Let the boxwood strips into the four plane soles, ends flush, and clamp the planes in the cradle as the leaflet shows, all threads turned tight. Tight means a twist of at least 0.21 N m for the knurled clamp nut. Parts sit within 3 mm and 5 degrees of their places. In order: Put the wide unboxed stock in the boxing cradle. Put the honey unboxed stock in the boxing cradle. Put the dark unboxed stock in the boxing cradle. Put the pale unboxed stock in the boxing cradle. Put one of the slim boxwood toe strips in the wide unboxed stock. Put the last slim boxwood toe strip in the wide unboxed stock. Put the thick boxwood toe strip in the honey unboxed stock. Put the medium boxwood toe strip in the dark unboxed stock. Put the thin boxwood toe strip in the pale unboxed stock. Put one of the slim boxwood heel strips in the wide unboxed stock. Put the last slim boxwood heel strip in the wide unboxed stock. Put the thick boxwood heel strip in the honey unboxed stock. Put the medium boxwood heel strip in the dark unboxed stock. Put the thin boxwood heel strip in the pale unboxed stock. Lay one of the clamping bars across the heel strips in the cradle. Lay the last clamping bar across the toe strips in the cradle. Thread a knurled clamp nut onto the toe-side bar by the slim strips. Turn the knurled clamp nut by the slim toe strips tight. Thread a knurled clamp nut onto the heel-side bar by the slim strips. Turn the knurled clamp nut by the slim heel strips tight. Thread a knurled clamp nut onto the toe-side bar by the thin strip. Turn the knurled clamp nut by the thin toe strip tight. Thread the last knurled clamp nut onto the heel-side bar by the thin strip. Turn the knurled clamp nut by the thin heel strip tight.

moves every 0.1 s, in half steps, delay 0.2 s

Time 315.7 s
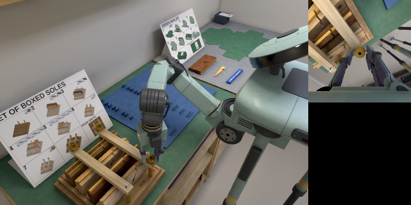C540 R506661376500600500591500542037e522628461

R500502500500384500500e486522492
R500500500502384501500e499502498
R500500500502386501500e499500498
R500500500502386501500e498502499
R502500501501388498500e500500500
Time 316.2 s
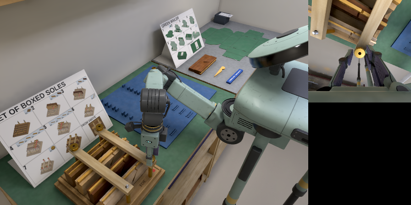C540 R506661376499600500509500600037e516636458

R502500501501386498500e505494504
R500500500500384500500e500502500
R500500500500386500500e496504499
R500500500500386500500e501498502
R500500500500386500500e505494504
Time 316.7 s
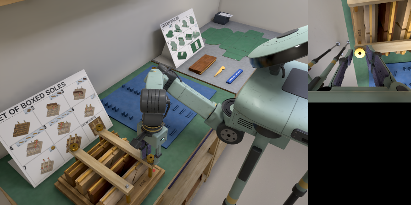C540 R506661376500600500419500558037e516636458

R499500502500384500500e498504499
R499500502502386501500e498502499
R500502500502388501500e500498500
R500500500500386500500e502498501
R500500500501384498500e502498501
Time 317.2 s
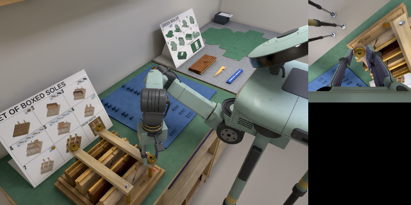C540 R506661376499600500409499459037e515637458

R499500502501384498500e504494501
R500500500500386500500e498502499
R500500500500386500500e496506499
R500500500500386500500e502498501
R498500499502386501500e504492501
